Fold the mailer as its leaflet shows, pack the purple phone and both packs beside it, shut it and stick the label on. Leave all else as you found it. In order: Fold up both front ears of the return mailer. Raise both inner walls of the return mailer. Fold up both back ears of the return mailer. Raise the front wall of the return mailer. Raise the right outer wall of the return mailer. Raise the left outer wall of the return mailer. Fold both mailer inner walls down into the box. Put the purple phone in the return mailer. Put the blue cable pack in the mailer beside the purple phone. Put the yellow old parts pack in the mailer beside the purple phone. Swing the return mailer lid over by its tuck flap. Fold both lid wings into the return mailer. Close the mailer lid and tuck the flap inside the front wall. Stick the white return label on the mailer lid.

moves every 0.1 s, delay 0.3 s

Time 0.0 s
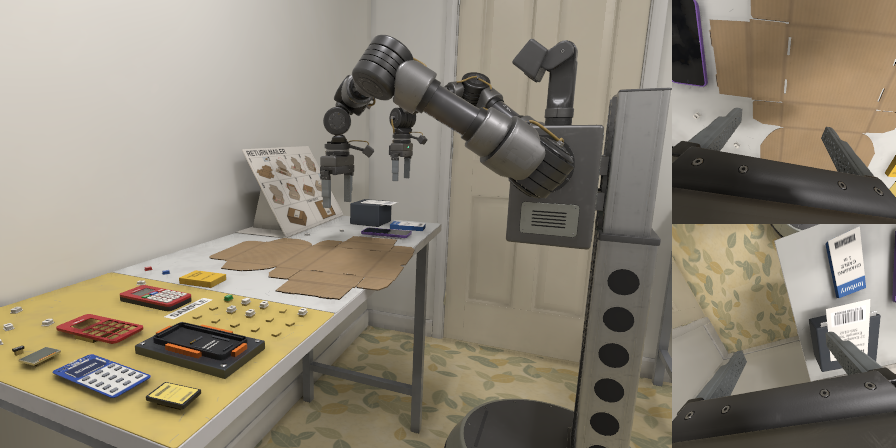C511 R562542654500600500453500412110e624463656 L504548546500600500453500412110e527467489

hold
R500498500 L500498500
R500494500e500495500 L500494500e500495500
R500489500e500488500 L500488500e500488500
R500483500e500482501 L500483500e499482500
R501478500e500478500 L501478499e500478500
R500472500e501475499 L500473499e501475500
R500471500e501474498 L500471500e502474500
R500473499e500475499 L500474500e501475500
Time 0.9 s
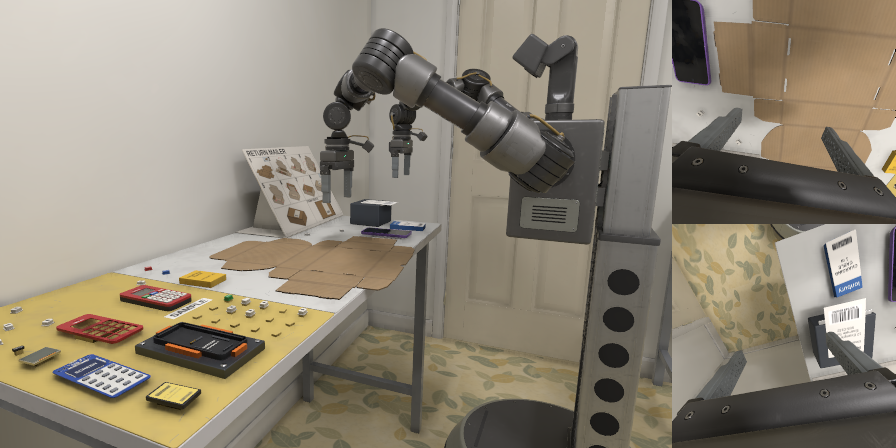C511 R562538654500600500453500412110e624459656 L504543546500600500453500412110e527463489

R501475499e500476500 L501475500e500476500
R500476500e500476500 L500476500e500476500
R500476500e500476500 L500476500e500476500
R500476500e500476500 L500476500e500476500
R500477500e500477500 L500477500e500477500
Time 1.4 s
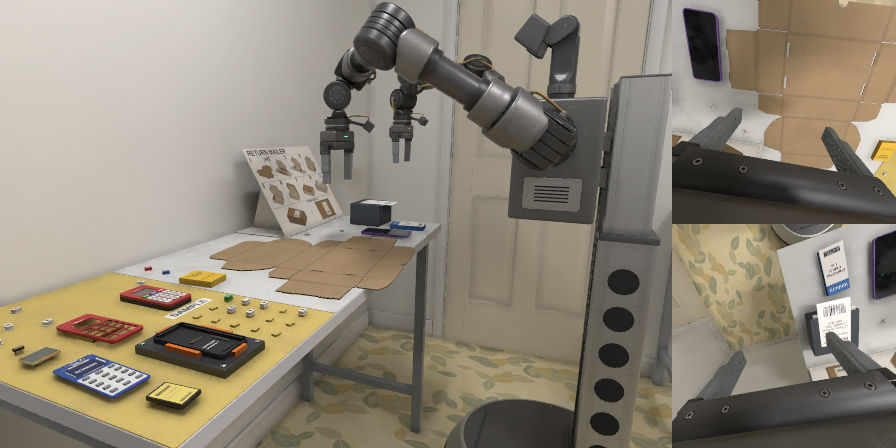C511 R562524654500600500453500412110e624447656 L504531546500600500453500412110e528451489

R500479500e500478501 L500479500e500478500
R500477500e500477500 L500477500e500477500
R500477500e500477500 L500477500e500477500
R501477500e500478500 L501477500e500478500
R501478500e500478500 L501478500e500478500
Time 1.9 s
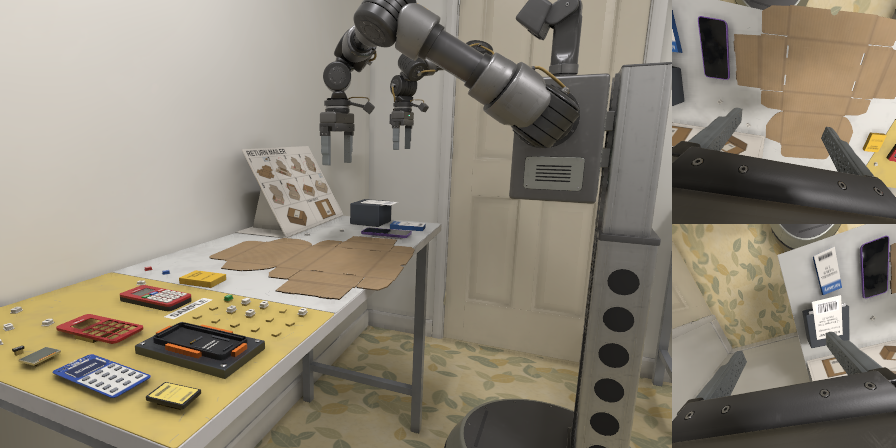C511 R562513654500600500453500412110e624436656 L504519546500600500453500412110e528440489

R500477500e500477500 L500477500e500477500
R500478500e500477500 L500477500e500477500
R500477499e500477500 L500477500e500478500
R500478500e500478500 L500478500e500478500
R500478500e500478501 L500479500e499479500
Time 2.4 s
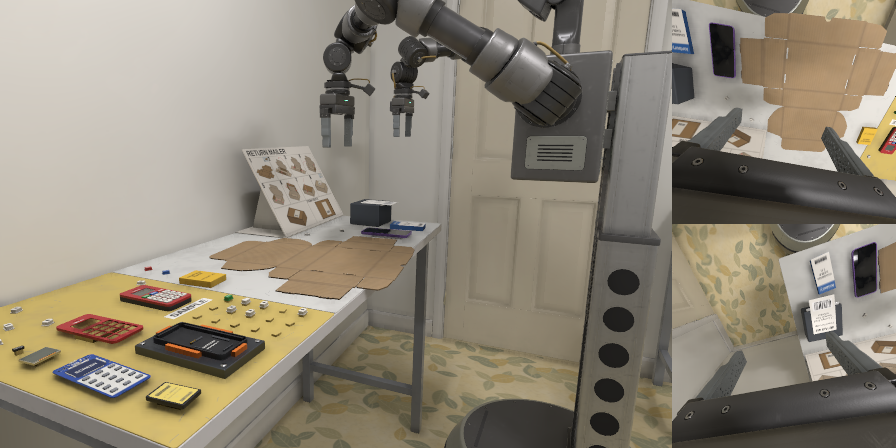C511 R562502654500600500453500412110e624424656 L504508546500600500453500412110e528429489

R500483500e499480502 L500483500e498480499
R500488500e500485503 L500488499e498485499
hold
R500498500
hold
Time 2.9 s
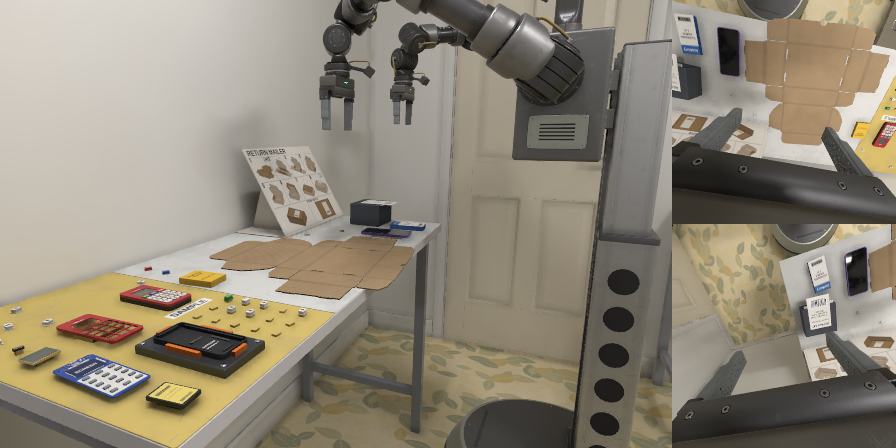C511 R562492654500600500453500412110e624414656 L504498546500600500453500412110e527418489

hold
hold
L501499500
B500500503
B500500509
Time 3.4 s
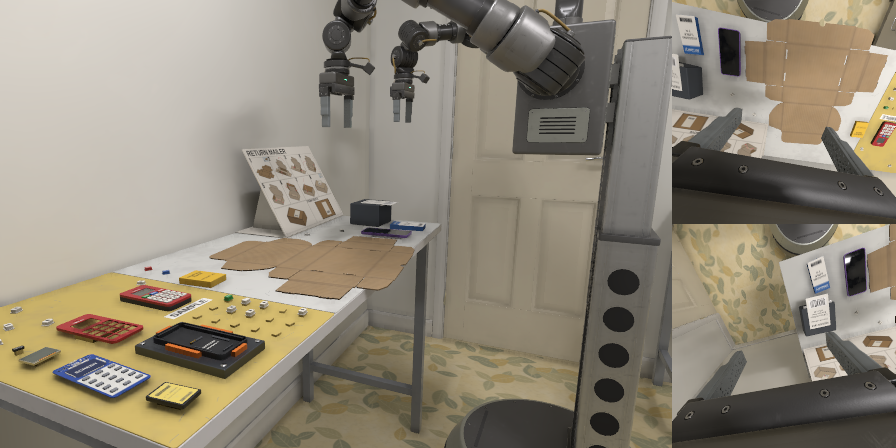C511 R562490654500600500453500412110e624412657 L504496546500600500453500412110e527416488

B500500516
B500500523
R499499498 L499500498 B500500530
B500500537
B500500543
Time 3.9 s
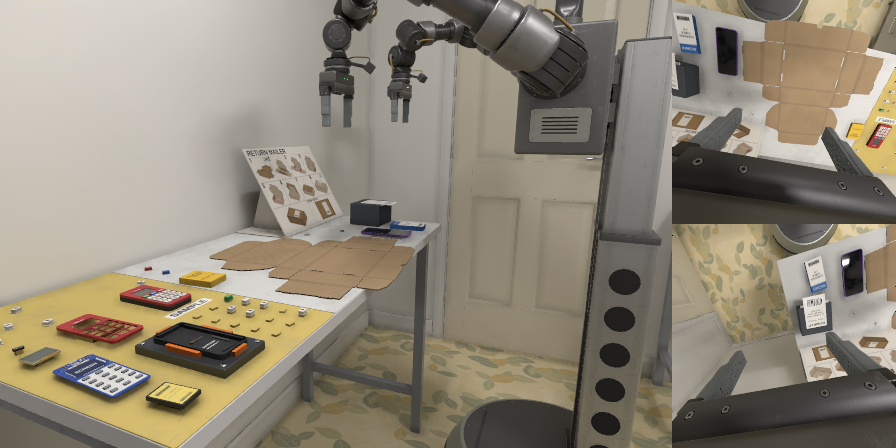C511 R560490652500600500455500411110e621412656 L504496543500600500455500411110e528416486

B500500549
R500500499 B500500554
L501499499 B500500560
L501499498 B500500566
B500500570
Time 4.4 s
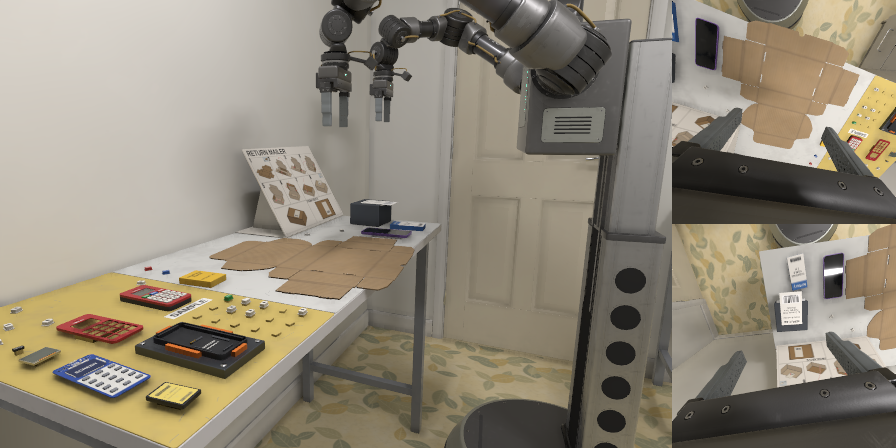C511 R541490636500600500470500405110e604412650 L503496519500600500470500405110e535416469

R500499499 B500500575
L500500499 B500500577
R500499499 B500500581
B500500583
B500500585
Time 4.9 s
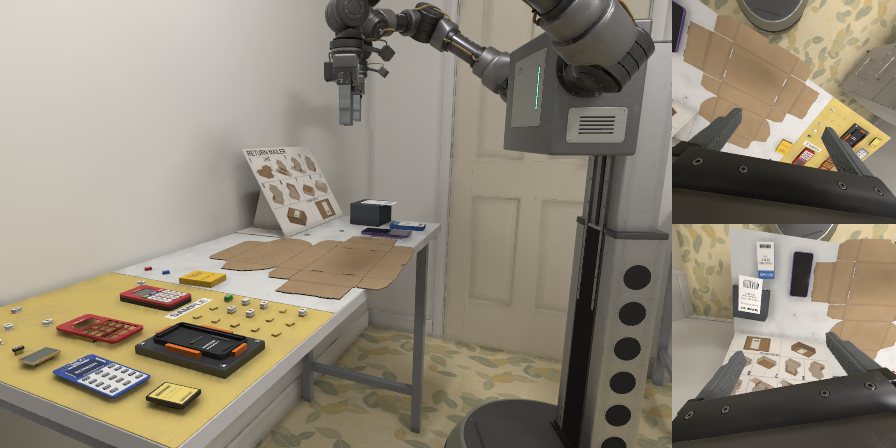C511 R517490604500600500494500400110e576412635 L510496481500600500494500400110e552416442

B500500588
B500500588
B500500589
B500500590
B500500588
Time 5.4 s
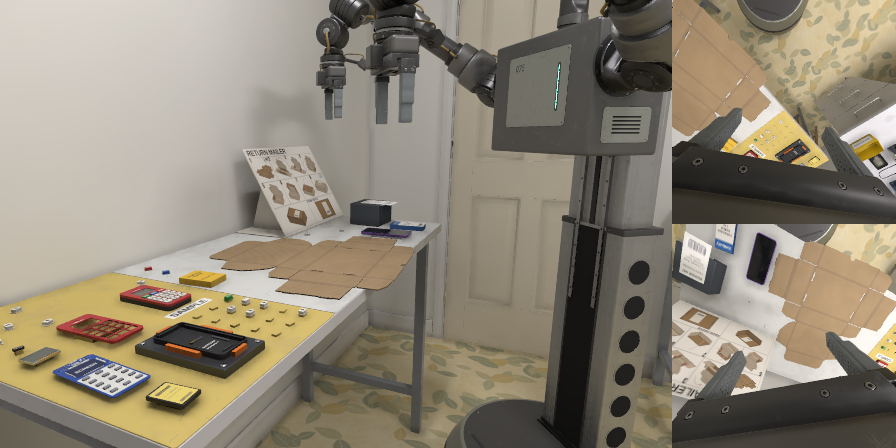C511 R500490560500600500524500403110e547412606 L530496440500600500524500403110e582416416

B500500586
B500500586
B500500581
B500500579
R500500501 B500500575
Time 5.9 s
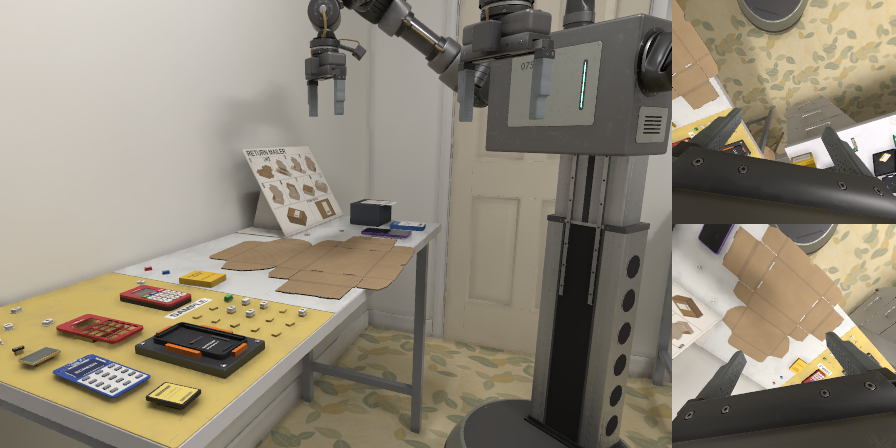C511 R497490509500600500554500416110e527412569 L564496406500600500554500416110e621416399

B500500572
B500500567
B500500563
B500500557
B500500552
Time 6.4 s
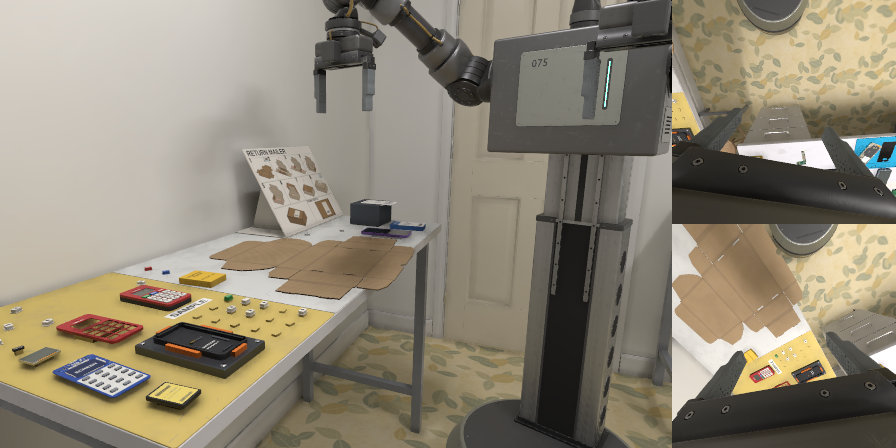C511 R508490468500600500575500434110e520412532 L600496386500600500575500434110e658416395

B500500546
L499500501 B500500540
R499500502 B500500533
L499500501 B500500526
B500500519
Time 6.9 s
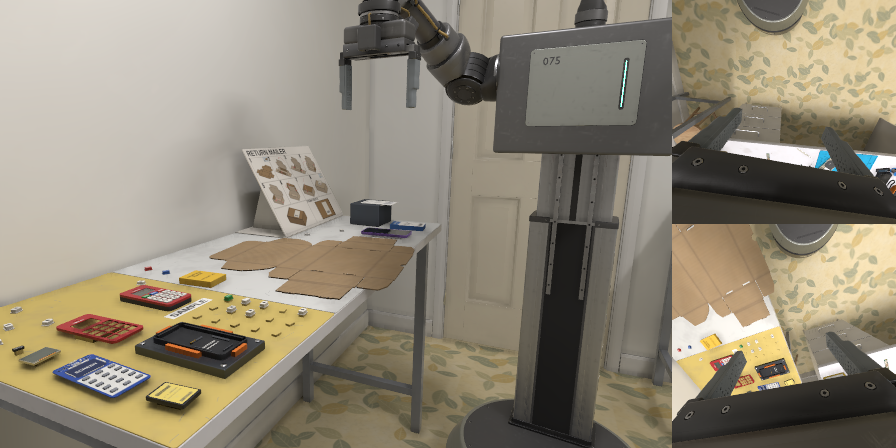C511 R522490441500600500586500449110e522412505 L628496378500600500586500449110e684416399

L498499501 B500500513
R499500501
B506500501
B517500499
B530500499
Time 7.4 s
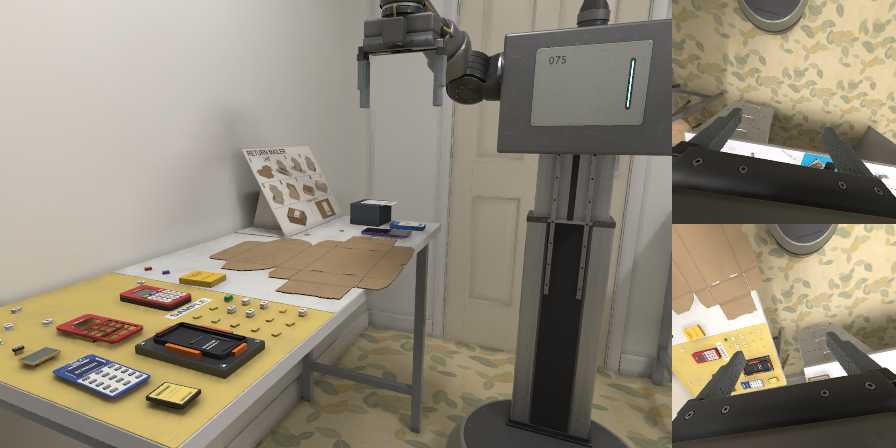C511 R528490432500600500590500456110e524412494 L639496377500600500590500456110e695416402

B542500499
B553500499
B560500500
B563500500
B562500500
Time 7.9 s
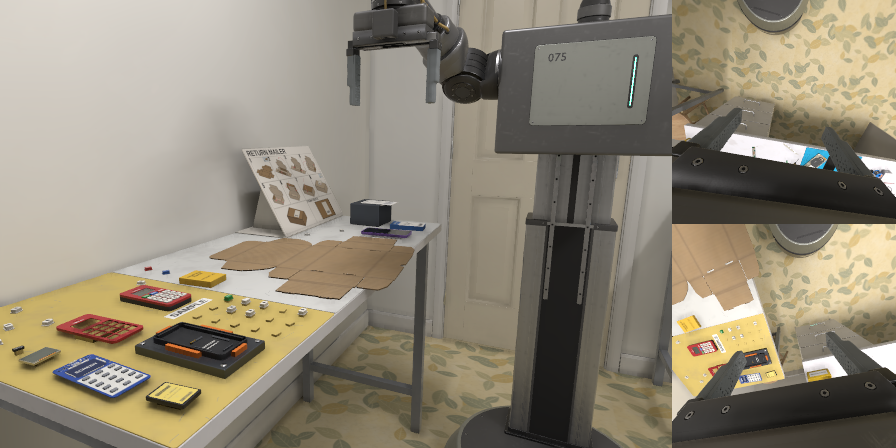C511 R523490420500600500590500456110e519412484 L633496366500600500590500456110e690416392

B560500499
B554500499
B545500500
B535500500
B522500500
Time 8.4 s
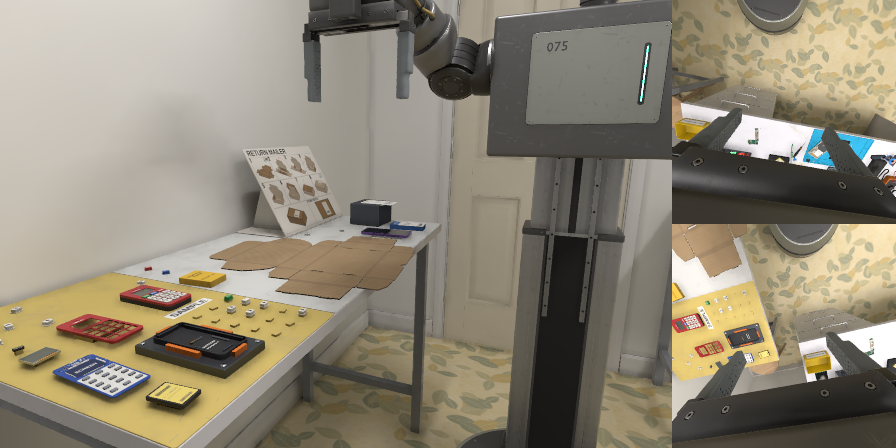C511 R508491391500600500590500456110e505412456 L618496336500600500590500456110e676416364

B509500499
B501500496
B499500489
B499500481
B500500473
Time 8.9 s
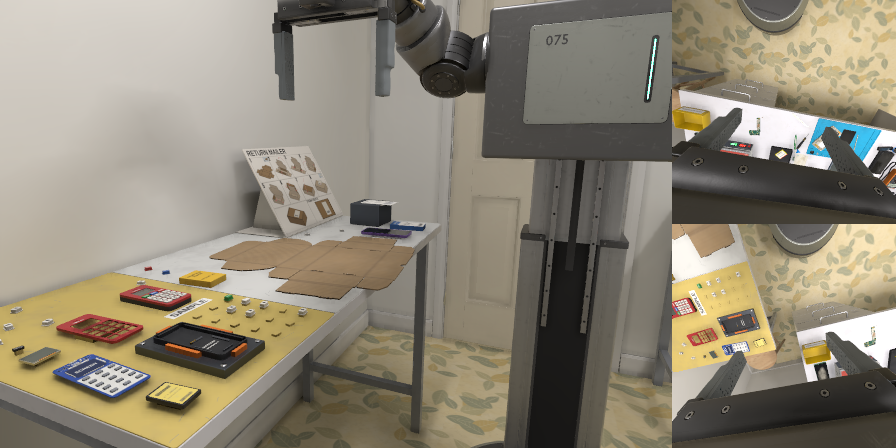C511 R502491379500600501590500456110e498412441 L612497324500600501590500456110e669416349

R497502499 L497501498 B500500466
R498500501 L498500500 B501500459
L499499502 B500500452
B500500445
R500500502 B500500440
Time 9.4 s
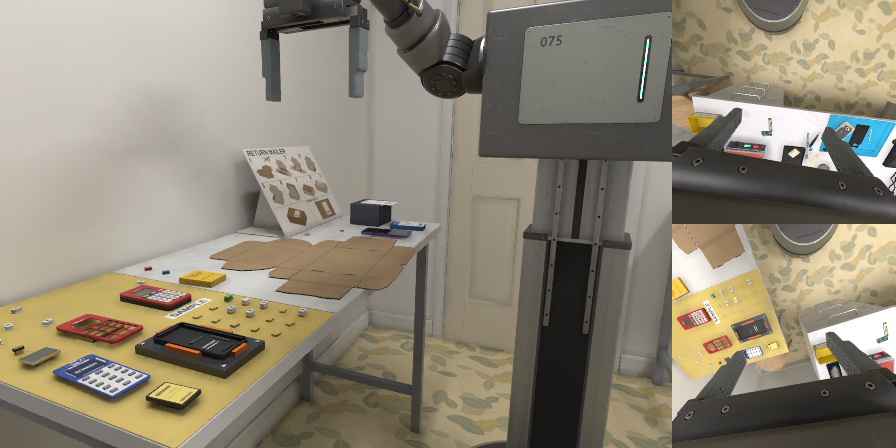C511 R494491391500600500585500448110e496412452 L599496326500600500585500448110e660416347

L499500501 B500500435
B500500429
L499500501 B500500425
R500499502 B500500421
B500500419
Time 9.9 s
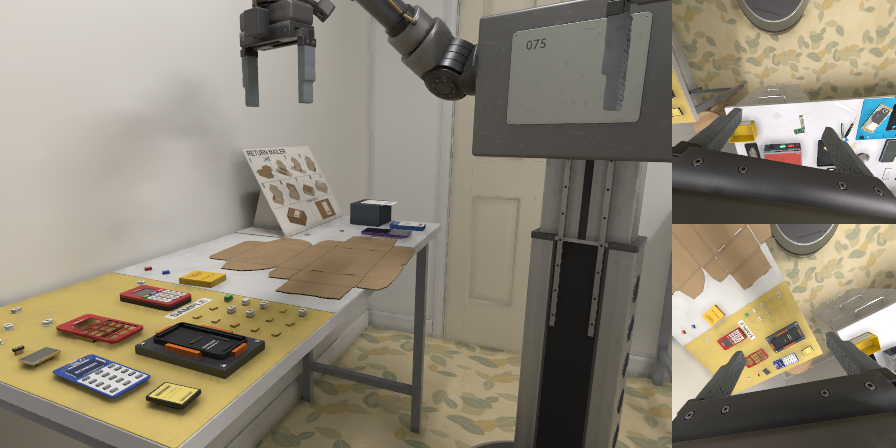C511 R480490422500600500572500431110e494412479 L568496336500600500572500431110e633416343

L500499501 B500500416
B500500414
B500500414
B500500413
B500500411
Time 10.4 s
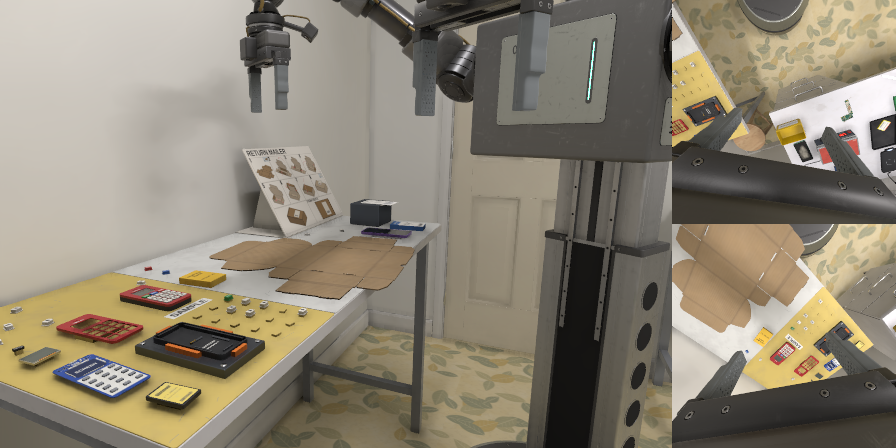C511 R471490467500600500549500413110e501412517 L530496360500600500549500413110e595416347

B500500413
B500500414
B500500417
B500500420
B500500425
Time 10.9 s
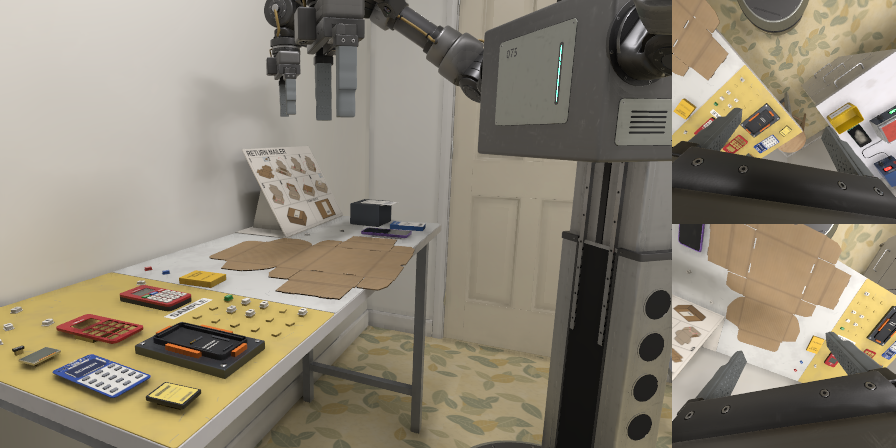C511 R475490511500600500523500403110e520412554 L502496391500600500523500403110e557416363

B500500427
B500500432
B500500439
R500500499 L500500499 B500500444
L500500498 B500500450
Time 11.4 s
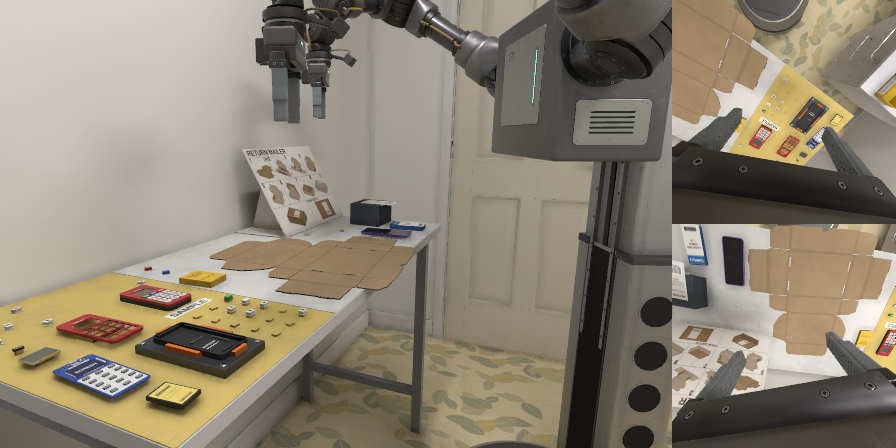C511 R492490553500600500494500400110e547412581 L484496430500600500494500400110e529416388

B500500457
B500500464
L500500498 B500500472
R499500498 B500500479
B500500487
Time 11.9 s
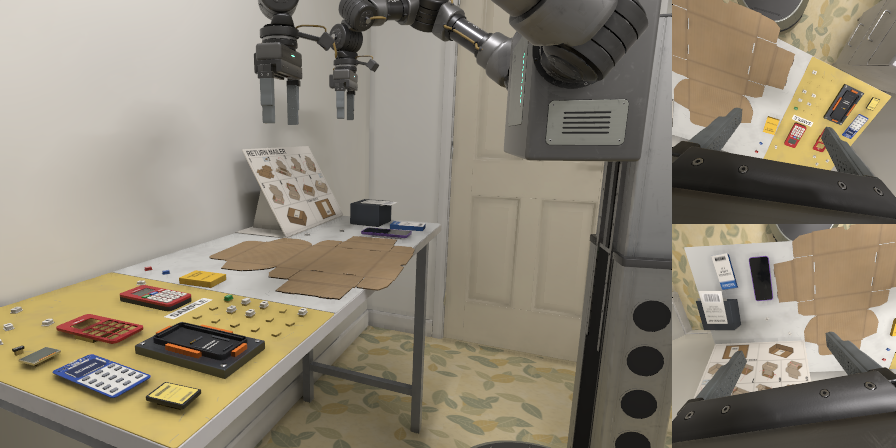C511 R511490579500600500474500404110e569412595 L478496461500600500473500404110e514416409

L500500498 B500500494
hold
R500499499
hold
hold
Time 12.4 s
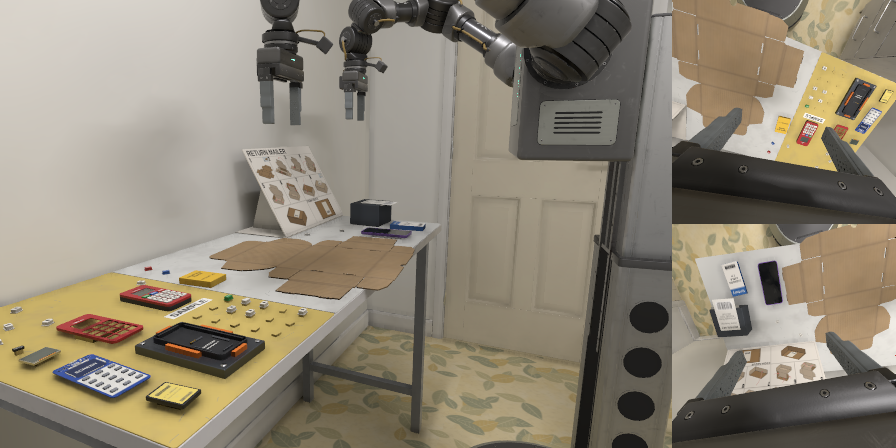C511 R517490585500600500468500405110e578412598 L477496469500600500468500405110e509416416

hold
R502506496500488500497 L503505500501512500497
R504513492499475501492 L506511500501526500492
R506521487498460501500 L510519499502541500500
R508525484498451501490e502505507 L512522500502550500494e498503492
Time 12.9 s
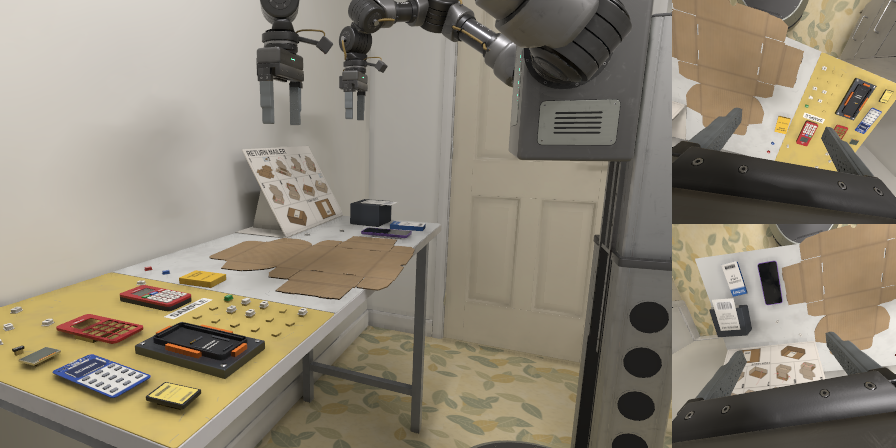C511 R517490585500600500469500405110e578412598 L477496469500600500468500405110e509416416

R509529483498444502500e500510508 L513525500503556500500e499503492
R509529482498443503495e499514511 L513525499503558501495
R509529483498444503500 L513525499503558501500
R509528482498443504494 L513524500503558502494
R509530482499442504500 L514526500504558502500e493515492
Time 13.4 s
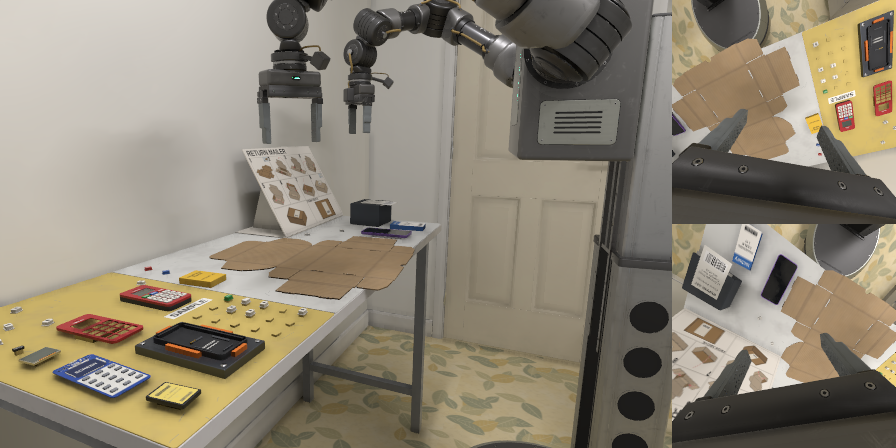C511 R520500579499600498534498406096e578415601 L482505468501600503416502446097e508418413

R508529483499443505495 L514525499504557503495e492517491
R509529482499444505500e492521508 L513525499504557503500e494514493
R509528482499444505494e492523509 L513525499504558504494e494513495
R509529483500444506500 L513525500504558504500
R508529483500443507495 L514525500504558505495e492521493
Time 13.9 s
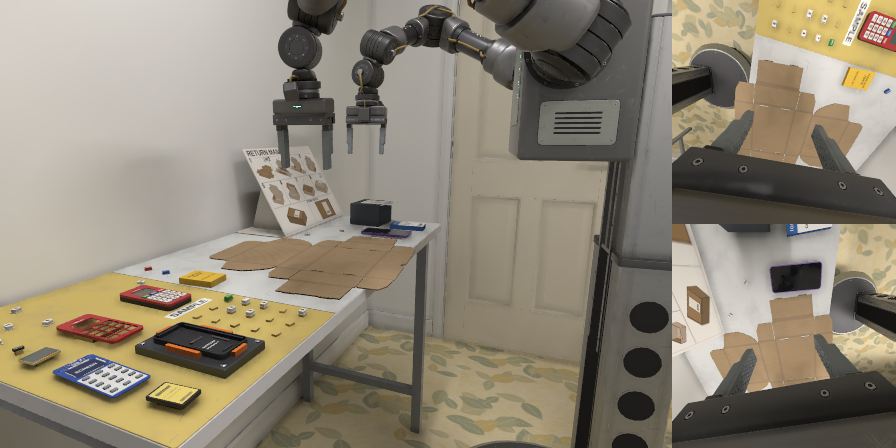C511 R524516570497600493599502484080e576421604 L489519468503600507412499548081e506423409

R509528482500444507500 L513525500505557505500e492521493
R509527482500446506497e491522504 L513524499505555505497
R507523485500453506500 L511520499504547505500
R506519489500463505500 L509516500503537504500
R503510495500479503500 L505509501502521502500
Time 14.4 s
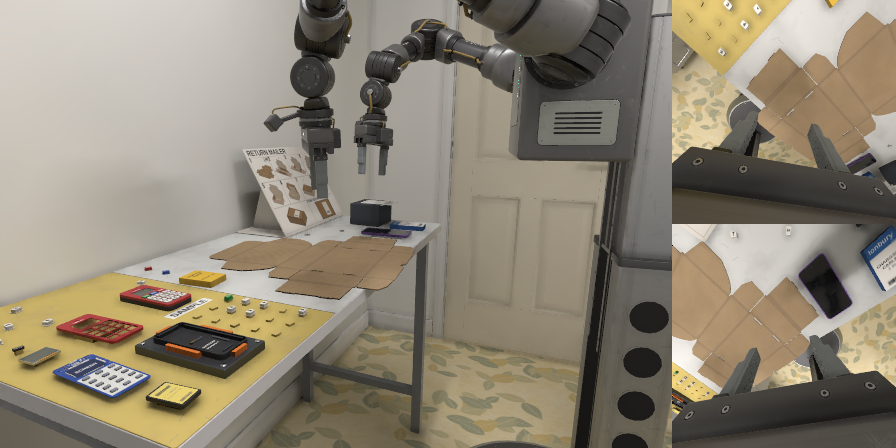C511 R529530561496599489571511570066e572430606 L495531468504599511490489599067e503431406

L502503500501509501500
hold
hold
hold
hold
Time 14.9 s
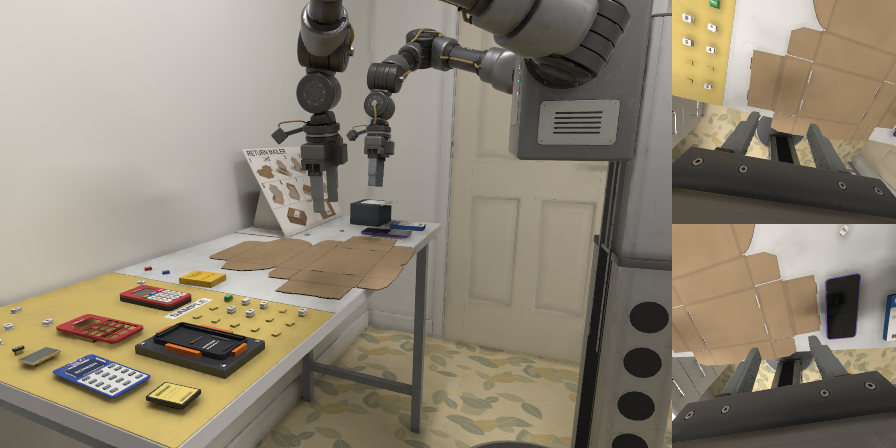C511 R530537557495599487533514593066e569437607 L498536468505599513534486593067e501435406

R501500501
L500500501
hold
hold
R500500501
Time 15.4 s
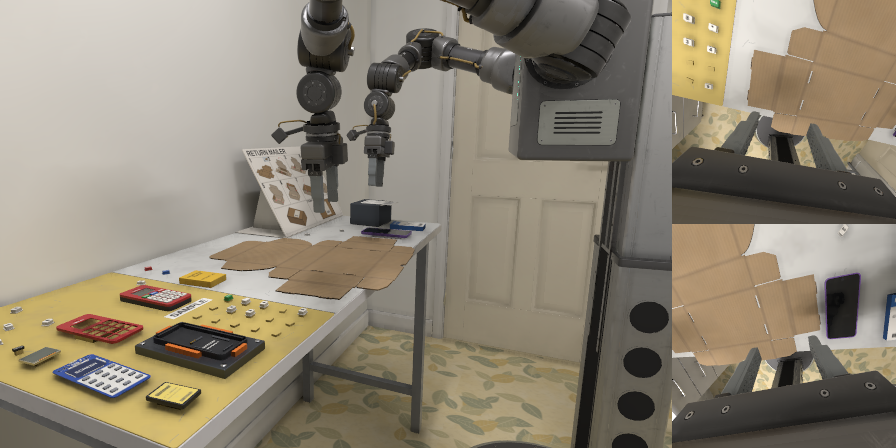C511 R530536557495599487534514593066e569437607 L498536468505599513534486593067e501435406

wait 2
R505510495 L507510500
R510521490501500500500 L514521501499500501500e493519505
R516536484502500499500 L522536502498500501500e489533511
R519545481503500499500 L527545503497500501500
R522552478503500499500e475543485 L531552503497500501500
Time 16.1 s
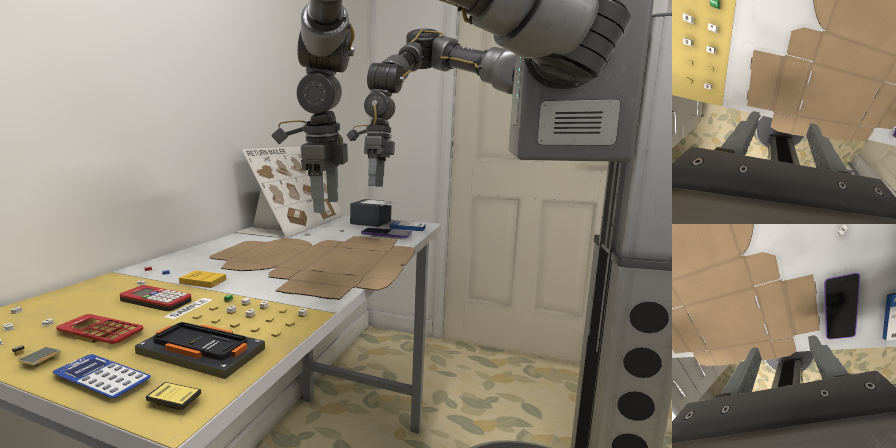C511 R531537557495599487534514593066e569437607 L499537468505599513534486593067e501435406

R522551478503500499500e478550487 L531552502497501501500
R521549480e481548486 L528549502498501501500e494548519
R518545483502500500500e484543485 L524545502498500501500e496550516
R511539489e490535489 L515540501e498541510
R505533494e495529493 L507533500e500529507
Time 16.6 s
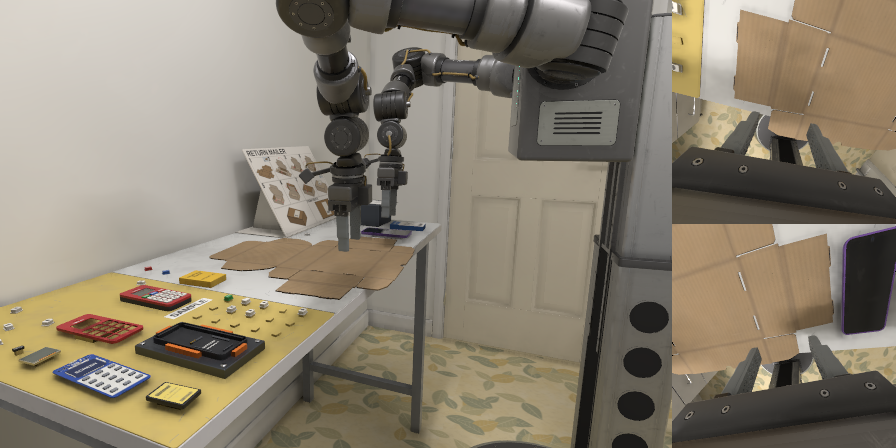C511 R540559548497600492534509594066e558454601 L511559469503600509534491594067e496453416

R501524499 L502524500e501521503
R501517501 L501516501e501513503
R500508500 L500508500e501508501
L500507500
hold
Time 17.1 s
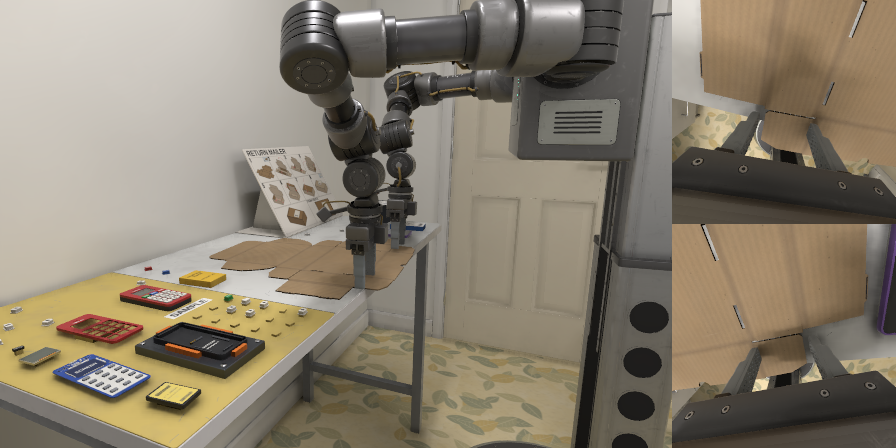C511 R545577543497600494534507594066e554471596 L518577470503600507534493594067e495471421

hold
hold
R499505497 L501505503
R498504494 L502504505
R497502491 L503502507
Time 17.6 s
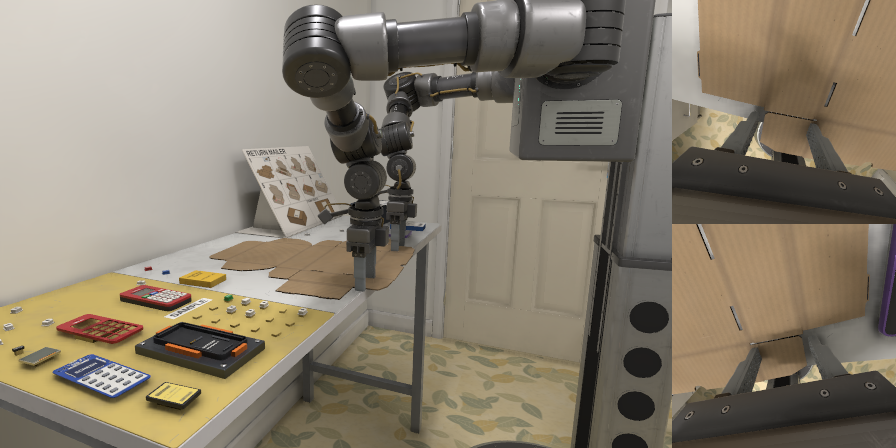C511 R545578543497600495534505594066e553471595 L518578470501600505534495594066e495472422

R496500489 L502500509
R491499489 L497498506
R487497491 L490497501
R482496490 L485496498
R482495490 L485495498
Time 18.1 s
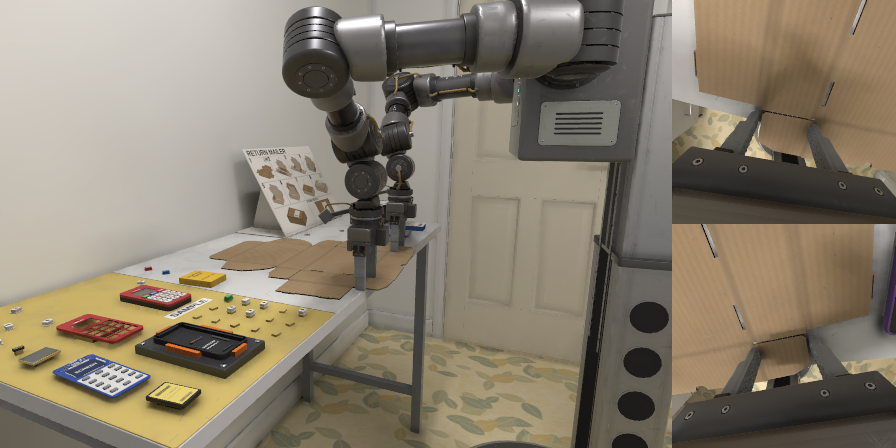C511 R544578541498600496534505594067e551471593 L519578471501600504534495594067e495472424

R488493492 L491493501
R494490494 L498490504
R498487495 L502487506
R498484493 L503485508
R496482491 L503483510
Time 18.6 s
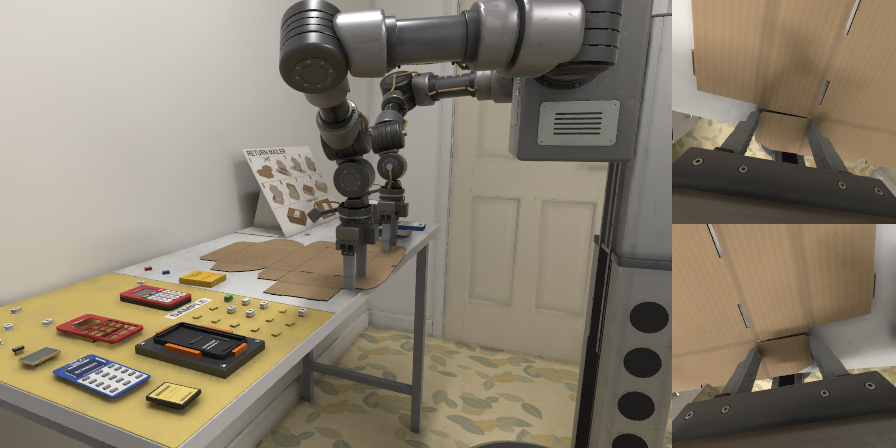C511 R538576539498600495534505594067e550470591 L513576469502600505534494594068e495470419

R495482488 L504482512
R494482485 L505481515
R493483482 L506482518
R493485479 L507485521e502486518
R492487477497500501489 L508488523502501499489e502489519
